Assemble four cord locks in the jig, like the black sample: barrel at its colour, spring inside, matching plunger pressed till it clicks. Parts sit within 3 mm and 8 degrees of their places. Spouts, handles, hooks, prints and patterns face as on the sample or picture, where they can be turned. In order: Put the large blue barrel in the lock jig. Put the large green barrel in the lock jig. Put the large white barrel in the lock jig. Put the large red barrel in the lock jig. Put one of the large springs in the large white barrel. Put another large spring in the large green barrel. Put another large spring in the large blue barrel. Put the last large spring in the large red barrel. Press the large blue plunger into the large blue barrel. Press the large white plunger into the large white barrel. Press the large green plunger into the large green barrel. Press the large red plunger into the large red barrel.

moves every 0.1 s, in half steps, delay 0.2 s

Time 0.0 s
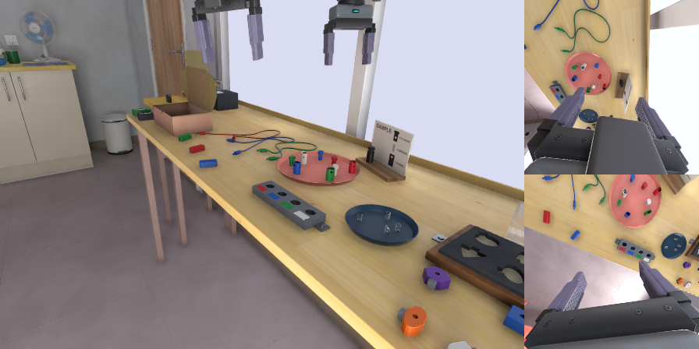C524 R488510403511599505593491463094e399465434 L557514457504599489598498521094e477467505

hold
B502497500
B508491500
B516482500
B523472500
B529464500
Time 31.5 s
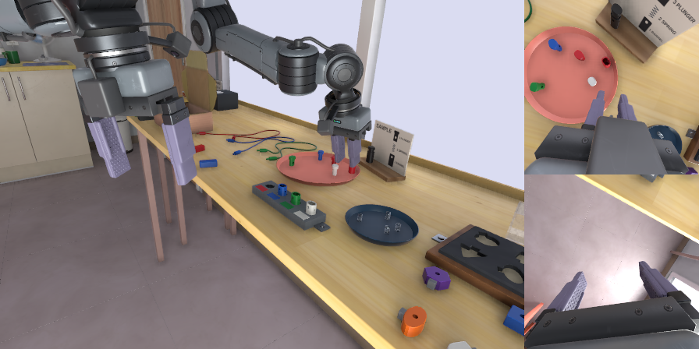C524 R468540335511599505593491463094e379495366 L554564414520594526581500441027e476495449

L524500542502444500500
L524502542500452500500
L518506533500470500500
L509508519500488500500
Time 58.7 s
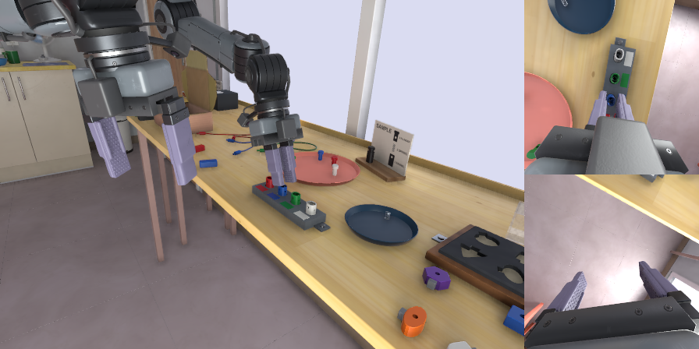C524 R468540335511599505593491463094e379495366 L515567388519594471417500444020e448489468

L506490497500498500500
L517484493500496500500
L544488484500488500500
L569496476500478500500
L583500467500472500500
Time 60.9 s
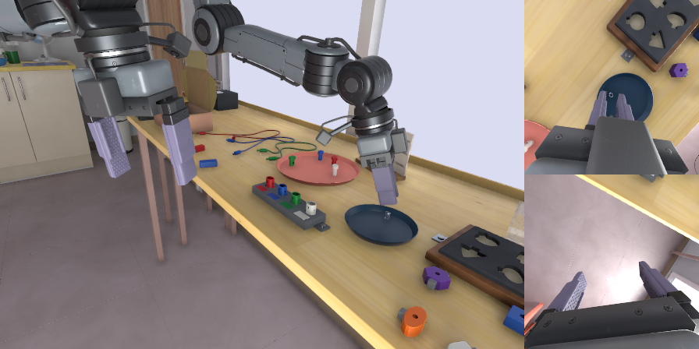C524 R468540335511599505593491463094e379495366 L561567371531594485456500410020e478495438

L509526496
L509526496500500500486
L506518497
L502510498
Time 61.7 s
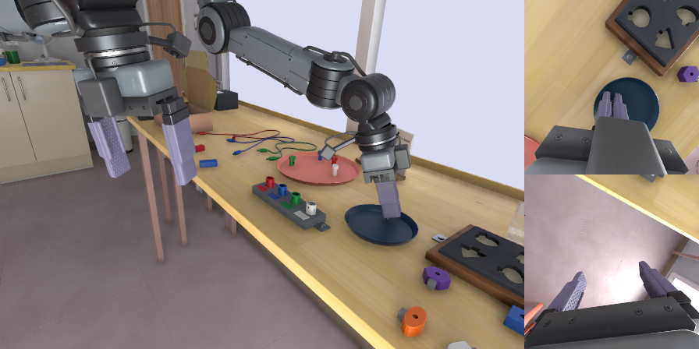C524 R468540335511599505593491463094e379495366 L564573370531594485456500410007e481495435

hold
L496488503
L491474506500502500500
L464472517500510500500
L436476530500516500500
L418484541500522500500
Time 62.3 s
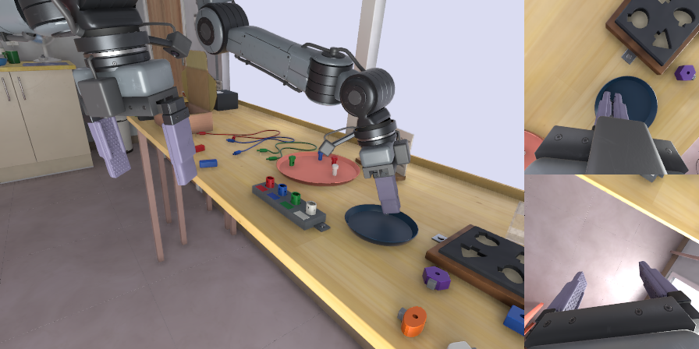C524 R468540335511599505593491463094e379495366 L562569371531594484454500411007e477496439

L412488544500526502500
L412490544500526502500
L412490542500526500500
L410490542500526500500
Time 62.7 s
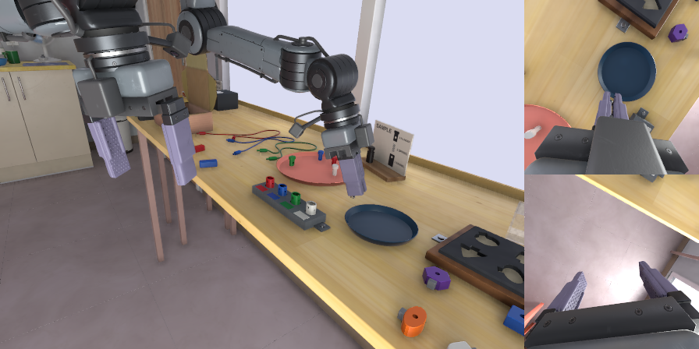C524 R468540335511599505593492463094e379495366 L544566380527594479440500420007e461495452

L412490542500526500500
L416490541500524500500
L420492539500524502500
L433494532500518502500
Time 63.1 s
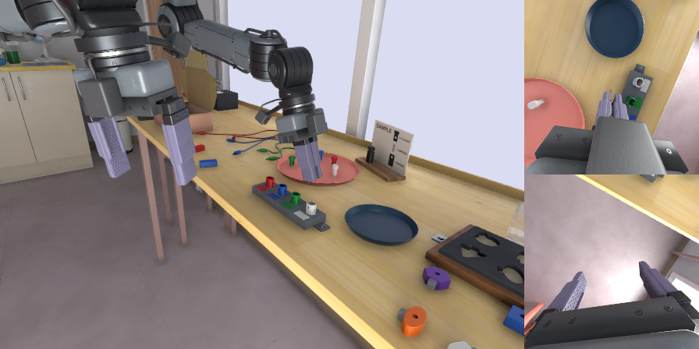C524 R468540335511599505593492463094e379495366 L522563391522594474424500436007e447490465

L448496526498512500500
L466502516
L481508507500502500500
L494506501
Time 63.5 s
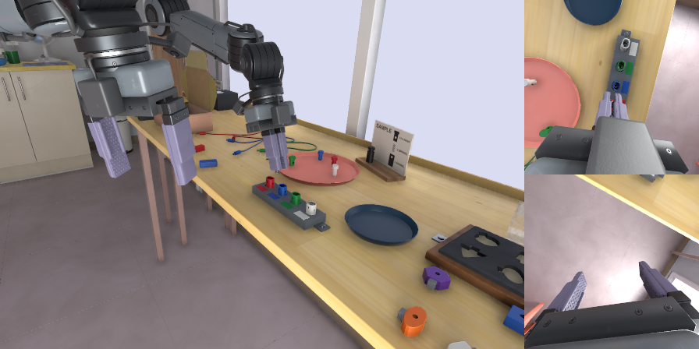C524 R468540335511599505593492463094e379495366 L510562396519594472417500444007e439485473

hold
hold
L500500500
hold
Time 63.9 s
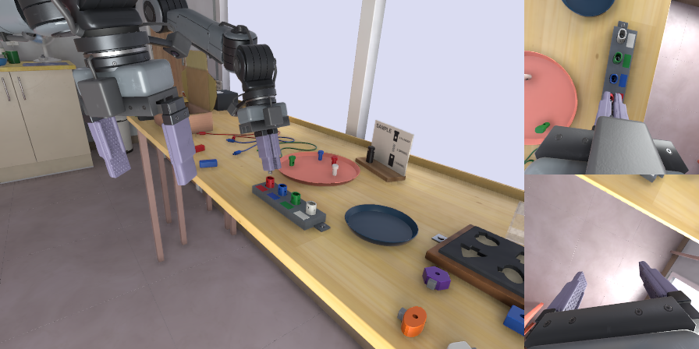C524 R468540335511599505593491463094e379495366 L509563397519594472417500444007e439484474

L500506500
L500512500
L500514500
L500514500
L500510500
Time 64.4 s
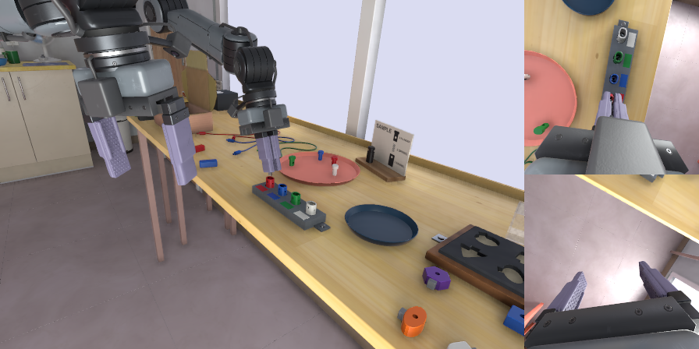C524 R468540335511599505593491463094e379495366 L509565397519594472417500444007e440484474

L500508500
hold
hold
hold
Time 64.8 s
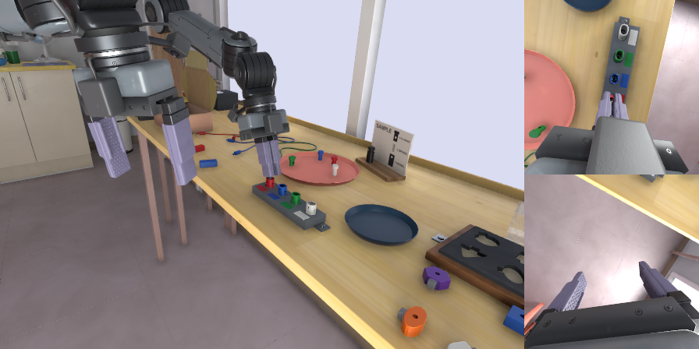C524 R468540335511599505593491463094e379495366 L509567397519594472417500444007e440485474

L500500500500500500520
hold
hold
hold
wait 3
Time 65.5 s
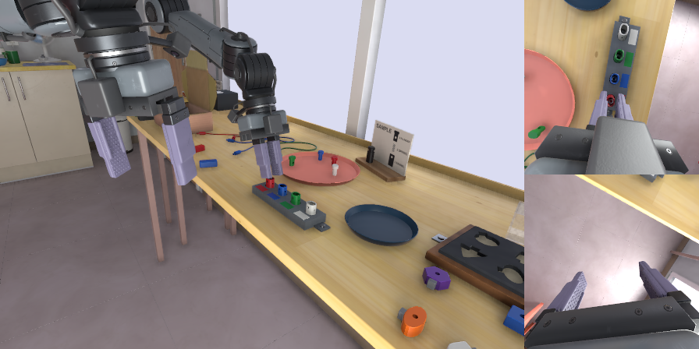C524 R468540335511599505593491463094e379495366 L509567397519594472417500444028e440485474

hold
L505490507500494500500
L513482516500486500500
L523486528500468502500
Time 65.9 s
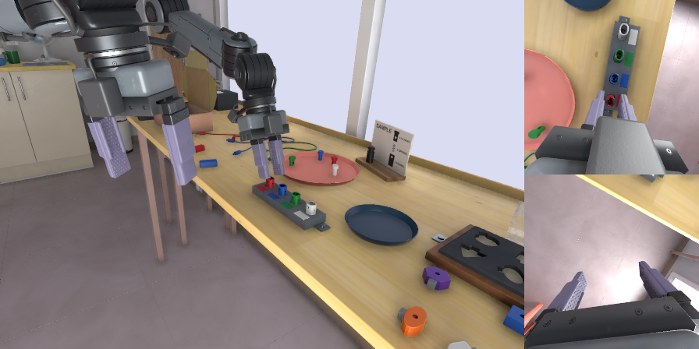C524 R468540335511599505593491463094e379495366 L509566398520594472418500442027e440484474

L531494539500452500500
L534498541500444500500
L532500543500442500500
L532500541500442500500
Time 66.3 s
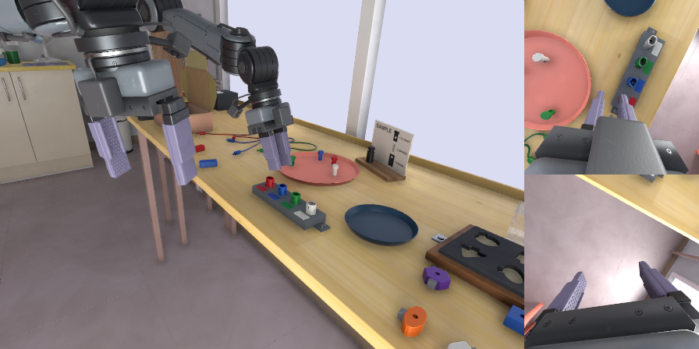C524 R468540335511599505593491463094e379495366 L515564405527594480441499419027e435484471

L532500541502442500500
L531498539502442500500
L530498541500442500500
L530500541500442500500
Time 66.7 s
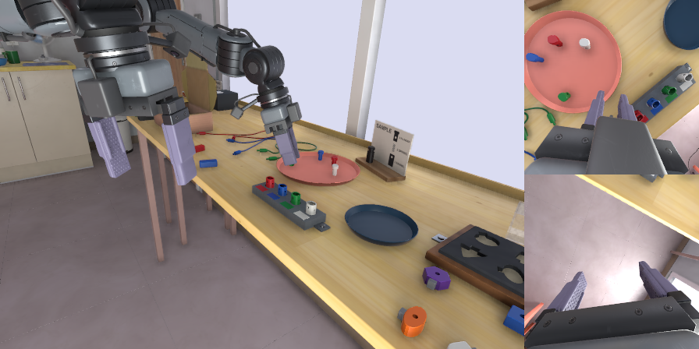C524 R468540335511599505593491463094e379495366 L522564414533594494483499401027e433485467

L528500542502442500500
L530498541502444500500
L528498542500444500500
L527498540500442500500
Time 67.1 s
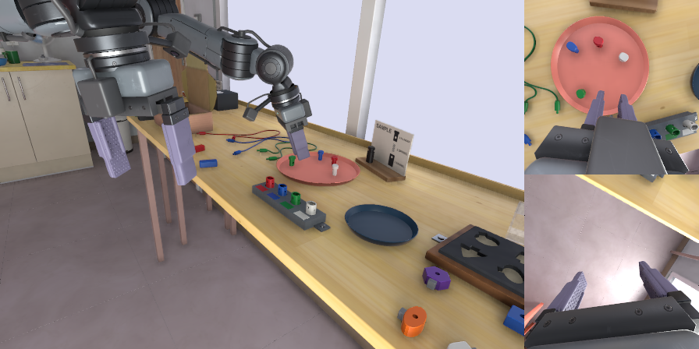C524 R468540335511599505593491463094e379495366 L529564424532594508527499404027e437489462

L527500540502442500500
L528500542502444500500e559512500
L526498542500444502500
L525498540500442502500
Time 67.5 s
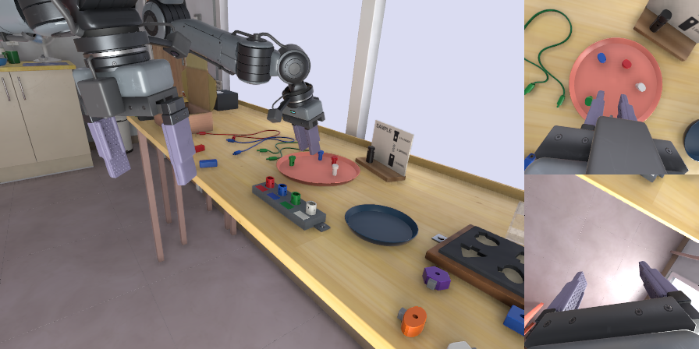C524 R468540335511599505593491463094e379495366 L535564433525594521566499425027e446492459

L525500538502442500500
L527500540502448500500
L527500540500456500500
L519504529500472500500
